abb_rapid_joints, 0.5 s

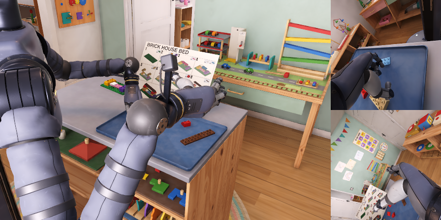R joints 0 38 30 141 73 -60 95, 443 -242 1174, 40 92 3, 90 -39 -19, 96, tips 15 -12 123, 21 106 124, 4 106 125, -13 107 122, -28 104 102. L joints 25 49 -30 104 90 -89 -73, 409 230 828, -1 1 -100, 27 96 0, 28, tips 16 -17 107, 16 -77 108, 6 -44 74, -10 -40 66, -21 -39 60. Torso joints 683. Base. Camera 123 -782 1421, 36 80 -47, 92 -40 2
T_ROB_R: MoveAbsJ [0.2,37.6,30.3,141.2,72.6,-60.1,94.8], vmax, fine, tool0;
T_ROB_R: g_MoveTo 96.0;
T_ROB_R: Set_thumb [15.0,-12.0,123.1];
T_ROB_R: Set_index [21.1,105.6,124.2];
T_ROB_R: Set_middle [4.0,106.3,125.3];
T_ROB_R: Set_ring [-12.5,106.7,121.6];
T_ROB_R: Set_little [-28.1,104.4,102.2];
T_ROB_L: MoveAbsJ [24.8,49.2,-30.5,103.8,90.0,-88.8,-72.7], vmax, fine, tool0;
T_ROB_L: g_MoveTo 28.4;
T_ROB_L: Set_thumb [16.1,-16.9,106.6];
T_ROB_L: Set_index [16.0,-76.9,107.9];
T_ROB_L: Set_middle [6.4,-43.7,74.3];
T_ROB_L: Set_ring [-9.6,-40.1,66.0];
T_ROB_L: Set_little [-21.5,-38.6,59.6];
Set_torso [682.6];
Set_base [0.0,0.0,0.0];

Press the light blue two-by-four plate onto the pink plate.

T_ROB_L: MoveAbsJ [34.1,36.5,-41.8,100.3,86.6,-98.3,-81.2], vmax, fine, tool0;
T_ROB_L: g_MoveTo 28.9;
T_ROB_L: Set_thumb [15.8,-16.8,107.2];
T_ROB_L: Set_index [15.8,-77.0,107.9];
T_ROB_L: Set_middle [6.3,-44.1,73.9];
T_ROB_L: Set_ring [-9.7,-40.0,66.4];
T_ROB_L: Set_little [-21.3,-38.6,59.6];
Set_base [0.1,0.0,0.0];
